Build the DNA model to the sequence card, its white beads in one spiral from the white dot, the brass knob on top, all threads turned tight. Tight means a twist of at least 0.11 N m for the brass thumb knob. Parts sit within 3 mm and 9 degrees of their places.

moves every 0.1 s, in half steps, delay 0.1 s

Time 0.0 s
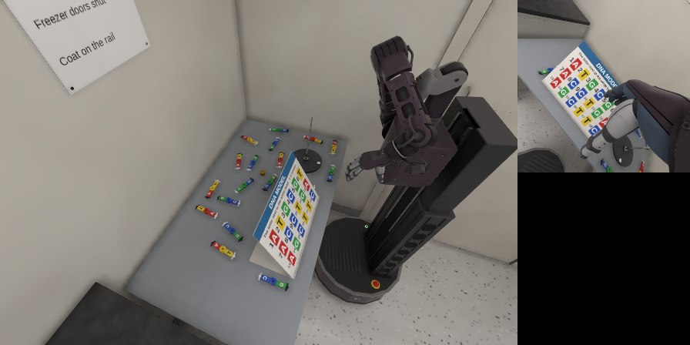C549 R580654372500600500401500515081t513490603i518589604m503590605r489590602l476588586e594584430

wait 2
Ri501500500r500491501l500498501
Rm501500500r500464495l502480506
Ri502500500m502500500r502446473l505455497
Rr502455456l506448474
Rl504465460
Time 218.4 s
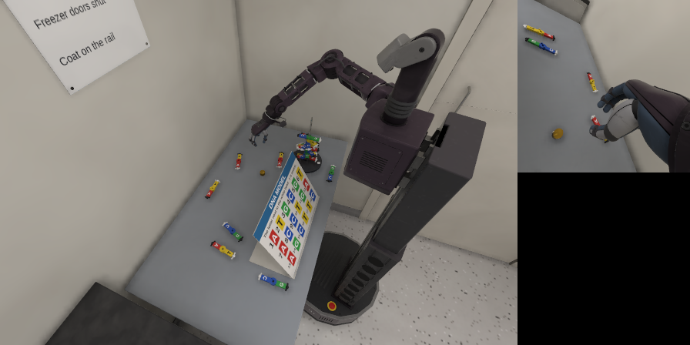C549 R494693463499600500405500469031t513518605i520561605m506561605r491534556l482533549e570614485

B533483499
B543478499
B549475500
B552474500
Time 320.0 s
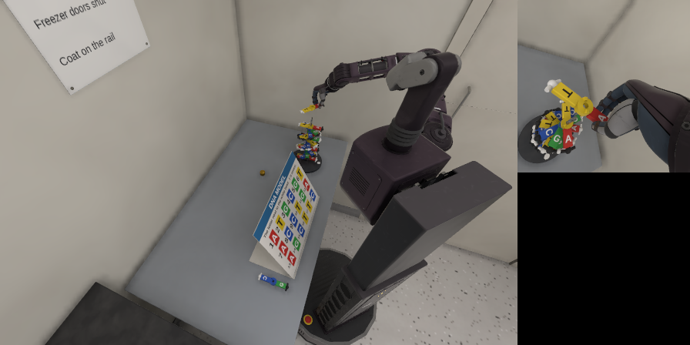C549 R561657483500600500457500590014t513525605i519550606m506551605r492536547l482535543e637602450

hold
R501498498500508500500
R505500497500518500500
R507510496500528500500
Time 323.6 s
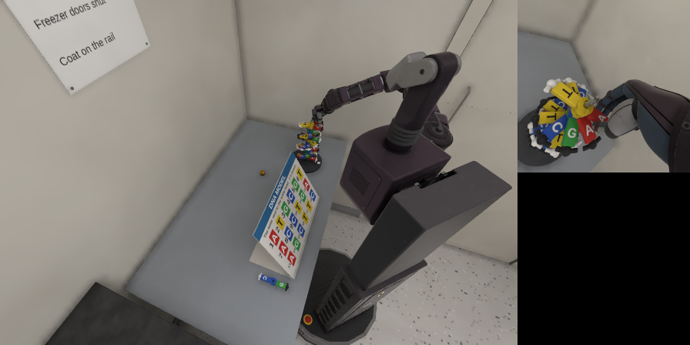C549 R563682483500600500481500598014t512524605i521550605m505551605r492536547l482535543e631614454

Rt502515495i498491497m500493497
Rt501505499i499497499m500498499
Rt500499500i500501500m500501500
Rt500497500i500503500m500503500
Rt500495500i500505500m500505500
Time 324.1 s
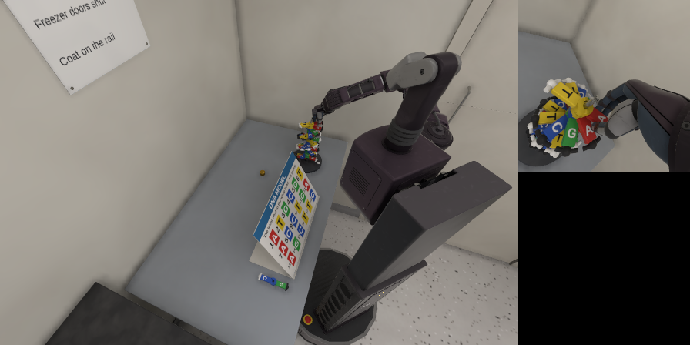C549 R563682483500600500481500598017t512523605i521551606m505552605r492536547l482535543e631614454

Rt500492500i500511500m500510500r500500503l501498502
R499500498t500496500i500509500m500507500r500499503l500499502
Ri499505500r500498506l500498505
Rr500500504l500499504
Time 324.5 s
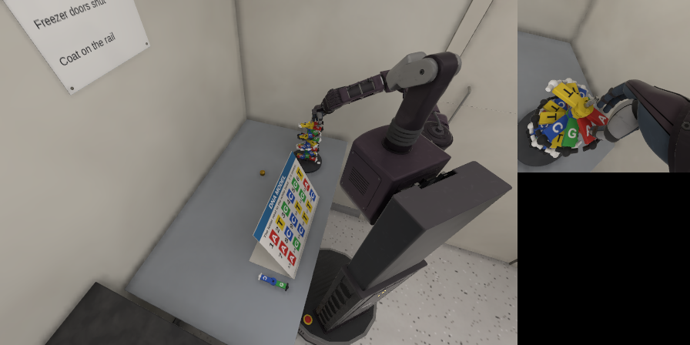C549 R563682483500600500481500598032t512517605i521561606m505561605r492535549l482534545e631614454

Rt501501500r500499503l500500502
R499494496r500500502l501500501
R501474496l501500501
R507450498r500500502l501499502e515468492
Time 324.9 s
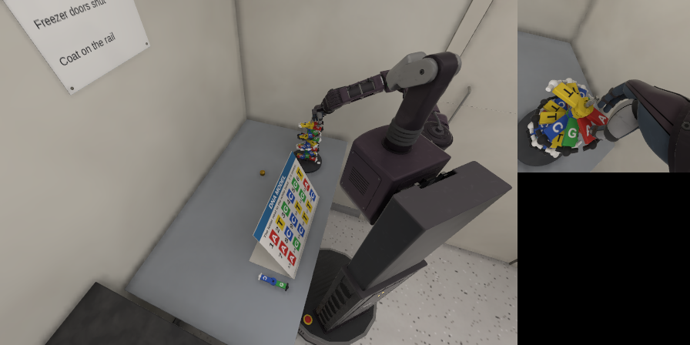C549 R563680483500600500481500598031t513517605i520561606m505561605r492534554l482533548e632613454

R532432504e543462484
R558426507500496500500l500500501e569460473
R563438500500484500500e581474468
R548460492500470500500
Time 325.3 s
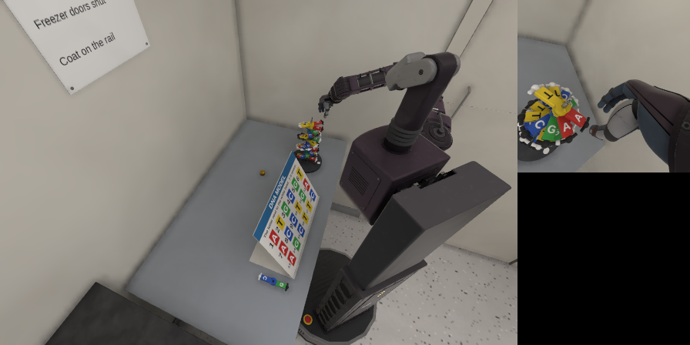C549 R571668484500600500479500598031t513518605i520561606m505561605r492534555l482532550e639607451

R526478485500462500500
R510490482500458500500
R500496479500458500500
R498498479500460500500
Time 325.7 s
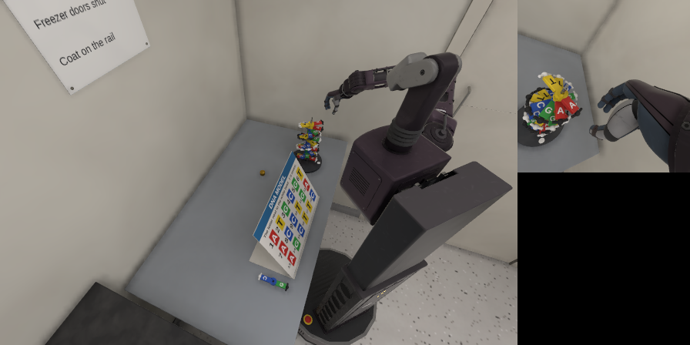C549 R576664481500600500455500589031t513518605i520561606m505561605r492534555l482533550e651607446

R496498478500460500500
R496500478500460500500
R496500478500460500500e516498490
R496500478500460500500
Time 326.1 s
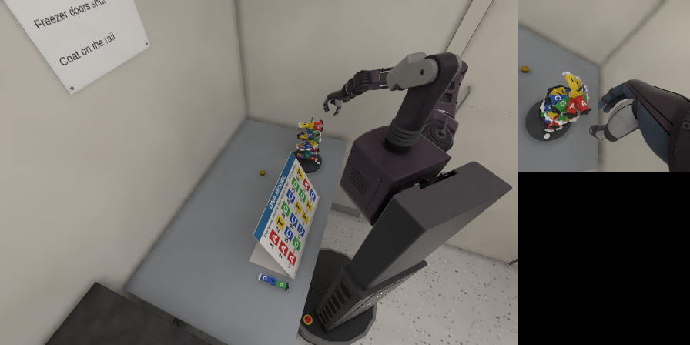C549 R576664477500600500429500571031t513518605i520561606m505561605r492534555l482533550e656608443

R494498477500460500500
R496500480500462500500
R497500482500466500500
R496500486500474500500
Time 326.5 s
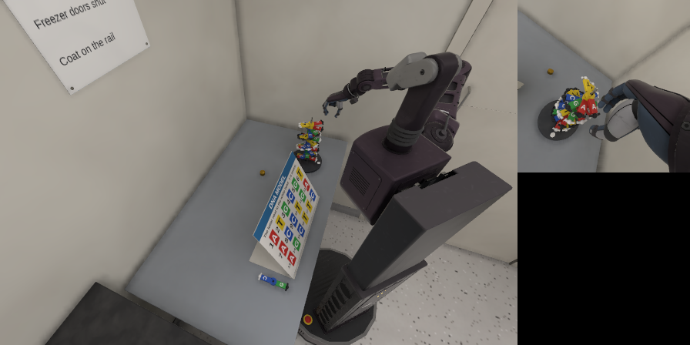C549 R575664473500600501415499552031t513518605i520561606m505561605r492534555l482533550e658608442

R497498491500486500500
R497498495
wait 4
R499500498
hold
hold
R499500498
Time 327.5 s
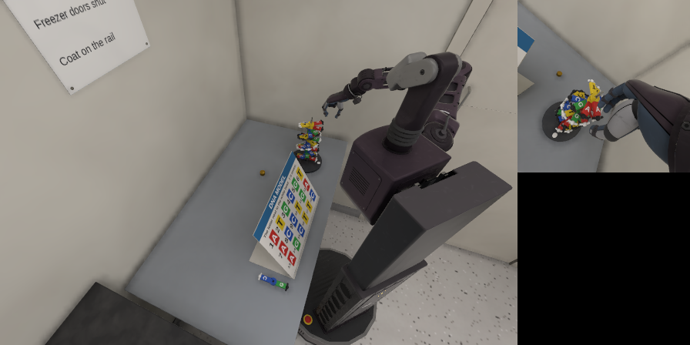C549 R575664472500600500411500545031t513518605i520561606m505561605r492534555l482533550e658609442

B500500505
B500501511
B501501518
B501502524
B501502530
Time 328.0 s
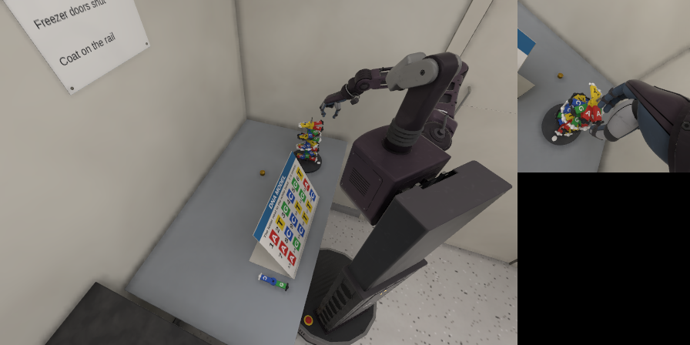C549 R571664472500600500409499542031t513518605i520561606m505561605r492534555l482533550e655609444

B500502536
B501502541
B501503546
B501504552
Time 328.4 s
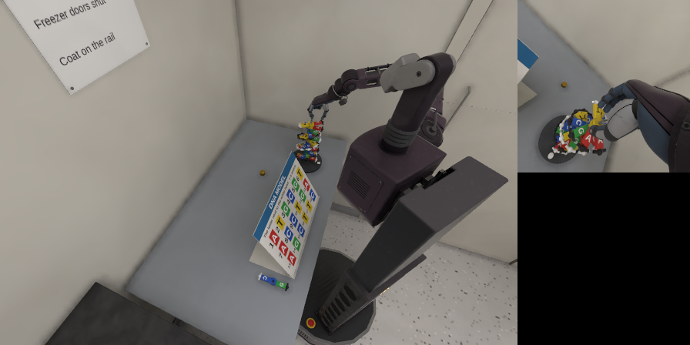C549 R557664469500600500405500532031t513518605i520561606m505561605r492534555l482533550e644609451

B501504557
B502504561
B502504564
B501504569
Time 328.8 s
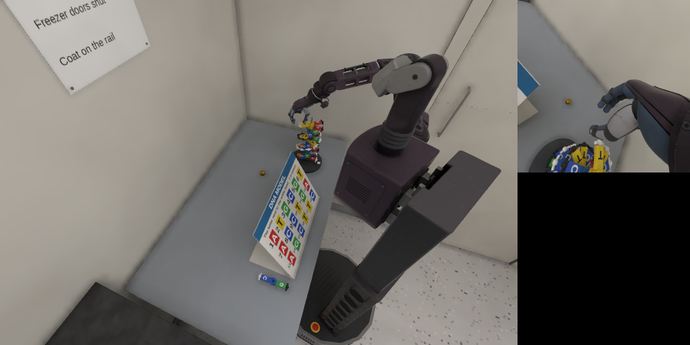C549 R535664463500600500401500516031t513518605i520561606m505561605r492534555l482533550e624609459

B501505573
B502505577
B502505578
B501505581
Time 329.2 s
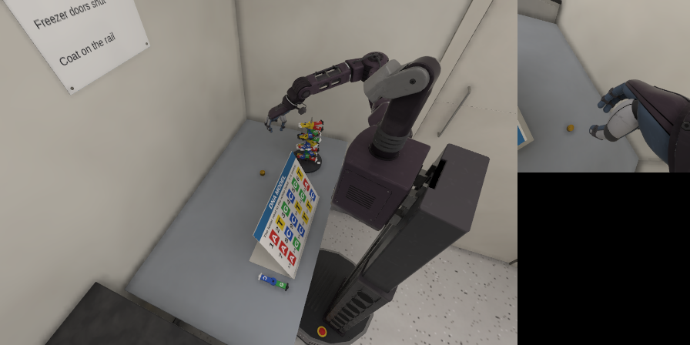C549 R509664449500600500400500494031t513518605i520561606m505561605r492534555l482533550e596609464

B501506583
B502506584
B502505585
B502505585
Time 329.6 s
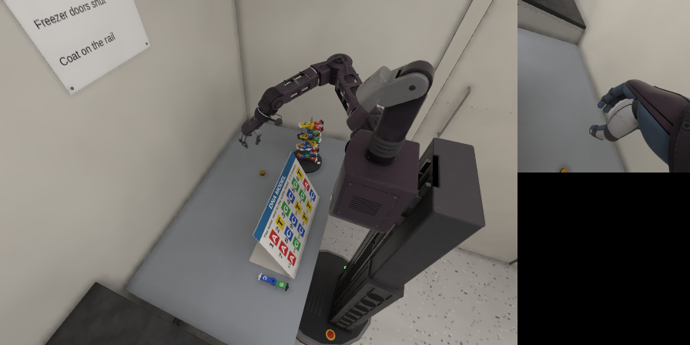C549 R484664426499600500405500470031t513518605i520561606m505561605r492534555l482533550e565609462

B502506586
B502506587
B501505585
B501505585
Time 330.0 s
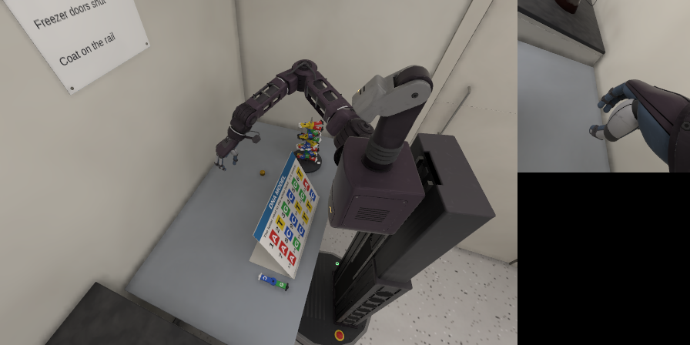C549 R464664397500600500416500447031t513518605i520561606m505561605r492534555l482533550e533609453

B502506582
B502506581
B502505577
B501504576
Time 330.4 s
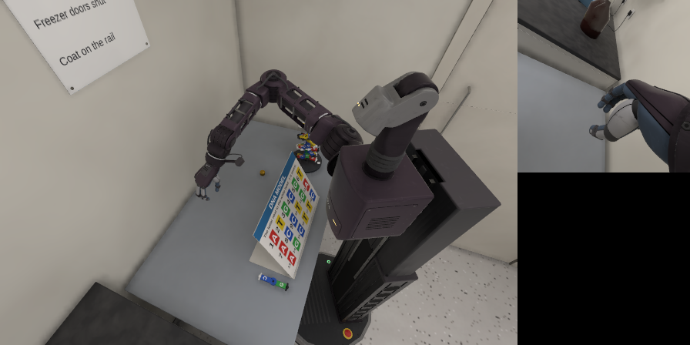C549 R453664366500600500431500427031t513518605i520561606m505561605r492534555l482533550e506609437

B501504571
B501505568
B502504564
B502504560
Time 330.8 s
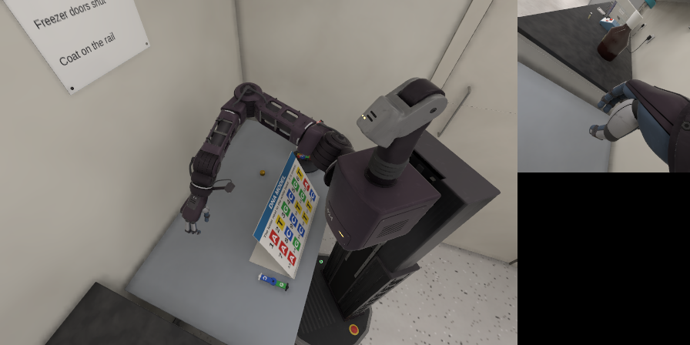C549 R450664336500600500449500414031t513518605i520561606m505561605r492534555l482533550e487609417

B501504555
B501503550
B501502545
B501502540
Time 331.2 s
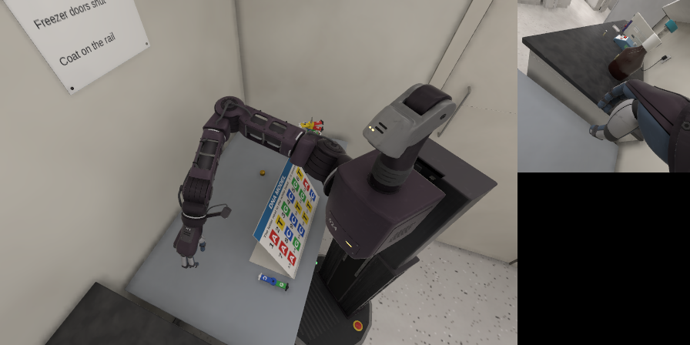C549 R452664313500600500464500407031t513518605i520561606m505561605r492534555l482533550e475609399

B501503534
B501502527
B500501521
B500501516
